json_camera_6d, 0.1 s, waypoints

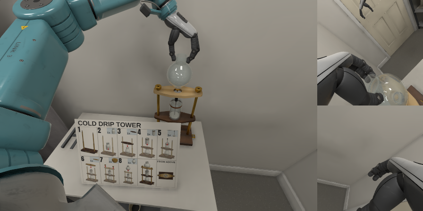R 706 118 250, 0 74 67, 55 -56 62, 86, tips 15 -4 124, 24 97 126, 6 97 125. L 82 -171 470, 0 74 67, -98 -14 15, 36, tips 16 -21 124, 24 -72 125, 6 -72 125. Base. Head 33 42. Camera 652, 0 -74 -67
{"right": {"position": [0.706, 0.118, 0.250], "rotation": [-0.837, -0.365, 0.407, 0.547, -0.560, 0.622], "gripper": 0.086, "thumb": [0.015, -0.004, 0.124], "index": [0.024, 0.097, 0.126], "middle": [0.006, 0.097, 0.125]}, "left": {"position": [0.082, -0.171, 0.470], "rotation": [-0.209, 0.655, -0.726, -0.978, -0.141, 0.153], "gripper": 0.036, "thumb": [0.016, -0.021, 0.124], "index": [0.024, -0.072, 0.125], "middle": [0.006, -0.072, 0.125]}, "base": [0.000, 0.000, 0.000], "head": [0.574, 0.733]}

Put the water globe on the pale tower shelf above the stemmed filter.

{"right": {"position": [0.706, 0.118, 0.250], "rotation": [-0.838, -0.366, 0.404, 0.545, -0.564, 0.620], "gripper": 0.086, "thumb": [0.015, -0.004, 0.124], "index": [0.024, 0.098, 0.125], "middle": [0.006, 0.097, 0.125]}, "left": {"position": [0.082, -0.167, 0.474], "rotation": [-0.208, 0.656, -0.725, -0.978, -0.141, 0.153], "gripper": 0.022, "thumb": [0.018, -0.041, 0.119], "index": [0.023, -0.061, 0.123], "middle": [0.006, -0.062, 0.122]}, "base": [0.000, 0.000, 0.000], "head": [0.556, 0.733]}
